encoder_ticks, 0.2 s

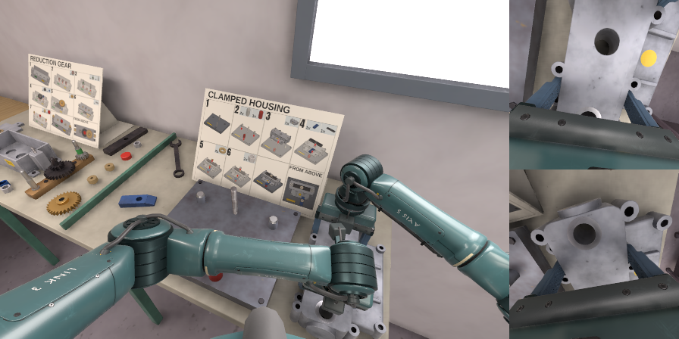R joints 43 32 -50 90 -126 100 63, 465 -189 901, -7 2 -100, -36 -93 0, 96. L joints 56 -6 -92 90 -138 89 78, 338 -143 901, 24 -8 -97, -32 -95 0, 96. Torso joints 498. Base. Head 2 41. Camera 114 3 1434, 75 2 -66, 3 -100 0
2533,2408,1475,3067,620,3180,2760,96,2688,1974,1000,3072,476,3056,2933,96,498,0,0,2048,2069,2518

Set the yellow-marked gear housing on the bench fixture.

2536,2412,1482,3100,654,3220,2781,86,2704,1976,1014,3085,464,3061,2942,86,499,0,0,2048,2069,2518
